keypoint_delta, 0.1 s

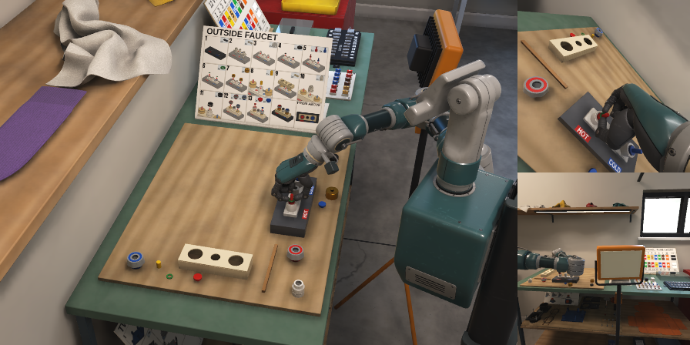R 82 1072 1291, 1 100 1, -100 2 -5, 3, tips 17 33 106, 18 58 109, 7 43 72, -10 40 64, -22 39 58. Base. Camera 1152, 0 60 80, 100 0 0

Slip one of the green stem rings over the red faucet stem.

R500501500495501499504501500t500501499i500499500m500500500r500500500l501500501 B500500500
